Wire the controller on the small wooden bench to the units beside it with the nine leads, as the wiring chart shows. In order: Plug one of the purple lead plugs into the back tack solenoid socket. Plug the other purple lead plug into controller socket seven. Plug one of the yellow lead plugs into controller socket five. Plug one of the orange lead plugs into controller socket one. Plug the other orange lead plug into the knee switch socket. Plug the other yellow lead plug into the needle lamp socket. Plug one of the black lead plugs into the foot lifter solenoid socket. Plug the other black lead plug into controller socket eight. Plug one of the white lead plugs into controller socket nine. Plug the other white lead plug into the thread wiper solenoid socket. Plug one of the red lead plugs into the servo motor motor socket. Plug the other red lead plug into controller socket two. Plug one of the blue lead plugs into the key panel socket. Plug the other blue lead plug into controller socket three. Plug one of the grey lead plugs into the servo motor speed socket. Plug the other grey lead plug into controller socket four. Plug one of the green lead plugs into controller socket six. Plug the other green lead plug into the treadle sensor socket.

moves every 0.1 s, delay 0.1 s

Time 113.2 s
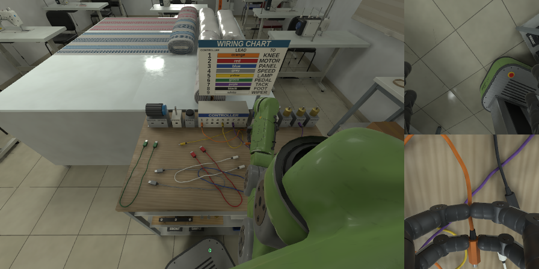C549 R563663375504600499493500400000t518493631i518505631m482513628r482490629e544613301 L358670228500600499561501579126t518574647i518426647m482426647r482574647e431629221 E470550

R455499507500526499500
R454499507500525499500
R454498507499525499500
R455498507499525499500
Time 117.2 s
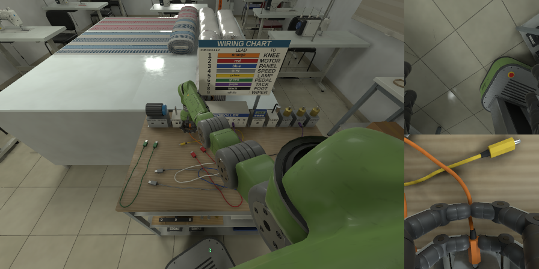C549 R481668403499599487400500503000t518493631i518505632m482513628r482490629e509598340 L358670228500600499561500579126t518574647i518426647m482426647r482574647e432629220 E470550

R501498505507501500500
R501498505506501500500
R501497507504500500500
R501497508
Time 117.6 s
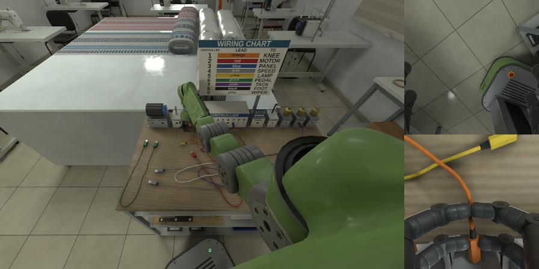C549 R481669405499600494400500503000t519493631i518505632m482513628r482490629e510603338 L358670228500600500561500579126t518574647i518426647m482426647r482574647e432629221 E470550

R501497509
R502496510
R502497507
R502497507m500478486
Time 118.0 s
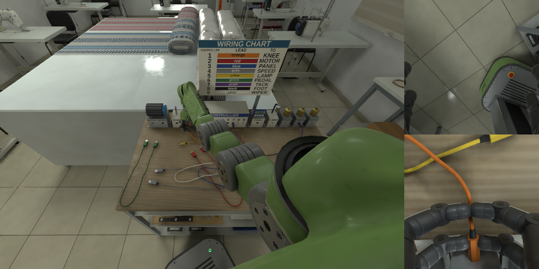C549 R481669407500600495400500503000t519493631i518505632m482513628r482490629e509601339 L358670228500600500561500579126t518574647i518426647m482426647r482574647e431629221 E470550

hold
R502497504
R502497501
R502498498
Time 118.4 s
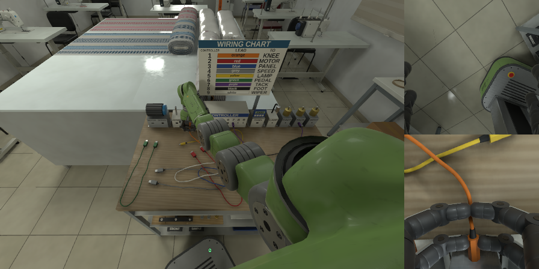C549 R481669408500600495400500503000t519493631i518505632m482513629r482490629e509601339 L358670229500600500561500579126t518574647i518426647m482426647r482574647e431629222 E470550

R502498496
R502498496
hold
hold
